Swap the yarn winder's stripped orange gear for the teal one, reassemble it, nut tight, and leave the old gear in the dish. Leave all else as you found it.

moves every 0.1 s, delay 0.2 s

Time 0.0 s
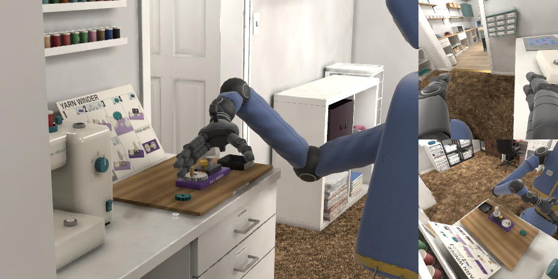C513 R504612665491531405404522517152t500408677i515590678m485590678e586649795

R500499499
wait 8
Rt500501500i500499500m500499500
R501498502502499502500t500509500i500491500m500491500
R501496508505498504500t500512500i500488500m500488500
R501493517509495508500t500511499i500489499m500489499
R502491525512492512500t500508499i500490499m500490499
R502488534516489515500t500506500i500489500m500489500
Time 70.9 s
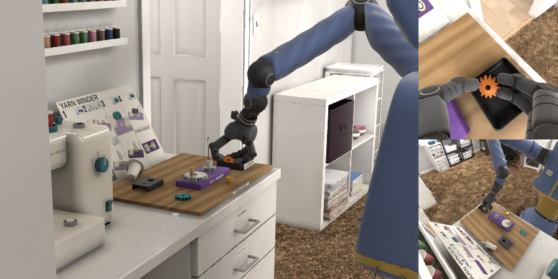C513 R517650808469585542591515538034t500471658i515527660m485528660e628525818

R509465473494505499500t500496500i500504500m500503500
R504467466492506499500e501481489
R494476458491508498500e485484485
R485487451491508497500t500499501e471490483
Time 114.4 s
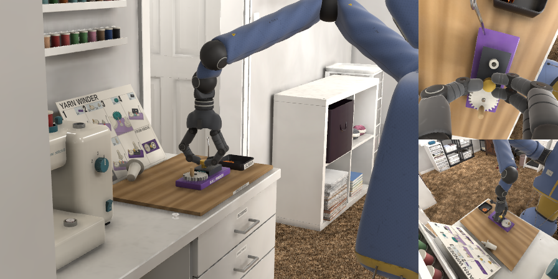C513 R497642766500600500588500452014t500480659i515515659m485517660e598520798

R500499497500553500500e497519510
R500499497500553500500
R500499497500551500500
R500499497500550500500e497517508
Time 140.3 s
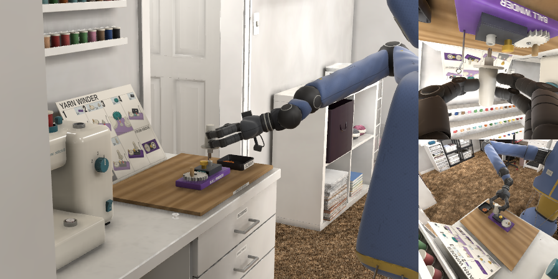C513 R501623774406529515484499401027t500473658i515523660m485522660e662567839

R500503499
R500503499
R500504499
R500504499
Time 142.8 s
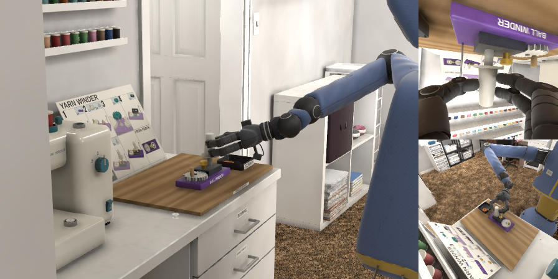C513 R501630774406529515484499401029t500472658i515524660m485523660e661573840

R515492496t500495500i500505500m500507500
R521486495t500497500
R526478494t500499500
R528471493t500496502i500507503m500507503e530478497
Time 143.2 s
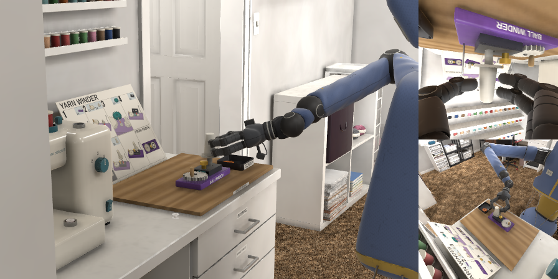C513 R505628774406529515484499401039t500467658i515529660m485529660e667572840

R527464493t500493510i500515516m500514516e527468494
R524458494t500484518i500518518m500518517e526463492
R521458495t500486515i500512512
R518462495i500506504m500506504
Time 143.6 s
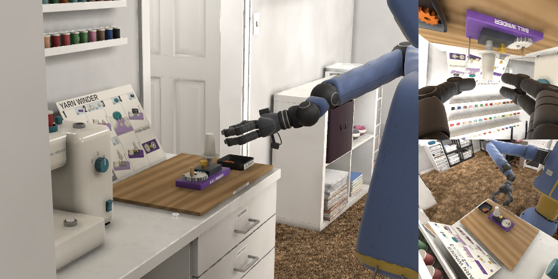C513 R517616771405529515484499401058t500461665i515541670m485541671e677561839

R513472496i500502501
R508481497
R503490498t500499499
hold
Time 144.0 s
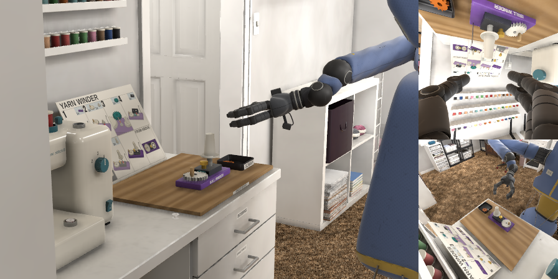C513 R524602771406529515484499401079t500449677i515550678m485551678e684551836

hold
hold
hold
hold
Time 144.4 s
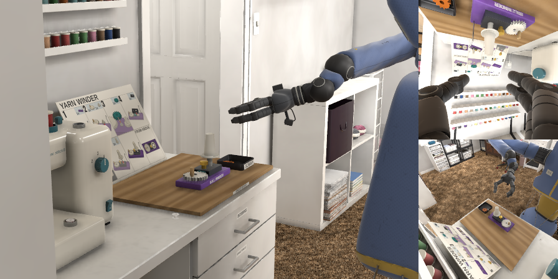C513 R524601771406530515484499401080t500448676i515551678m485551678e684550836

hold
hold
hold
hold
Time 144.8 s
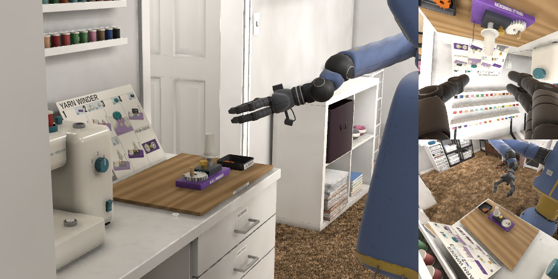C513 R524601771406530515484499401080t500448676i515551678m485551678e684550836

hold
hold
hold
hold
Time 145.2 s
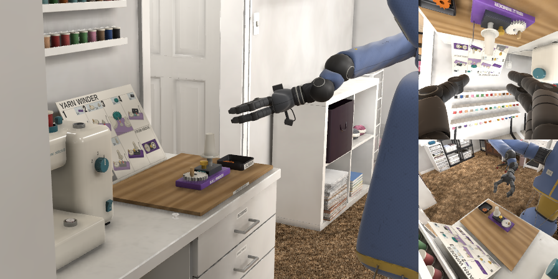C513 R524601771406530515484499401080t500448676i515551678m485551678e684550836

done
